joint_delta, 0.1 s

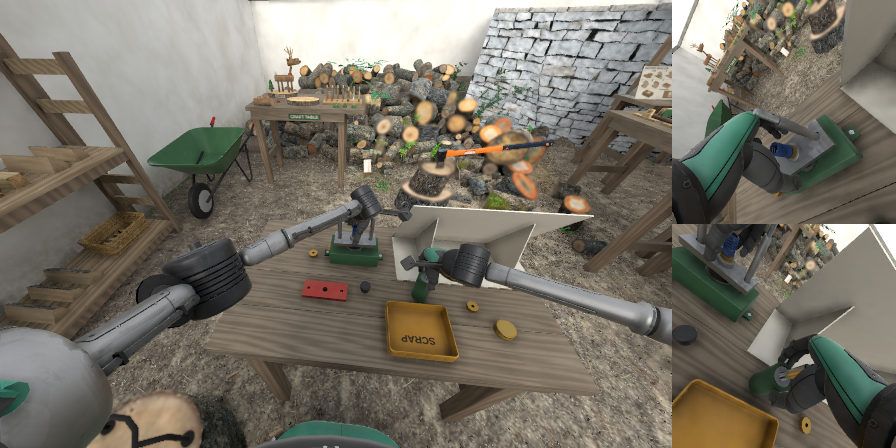R joints 59 59 -84 112 -152 61 -110, 476 -205 90, 1 -5 -100, 100 -2 1, 45, tips 15 17 125, 24 77 126, 5 78 126, -10 43 56, -22 42 51. L joints 62 4 -68 60 20 -73 51, 612 -8 115, 0 16 -99, -100 2 1, 67, tips 15 -6 124, 24 -88 126, 7 -88 126, -10 -40 66, -22 -39 59. Torso joints 346. Base. Head 5 40. Camera 101 7 610, 74 7 -67, 9 -100 0

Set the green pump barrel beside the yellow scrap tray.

R503502502503505503497519t500491500i500509500m501509500r500498506l500499504 L485490494469486532507497t500498500i500502500m500503500r500500500l500500499 B500500500 E500500
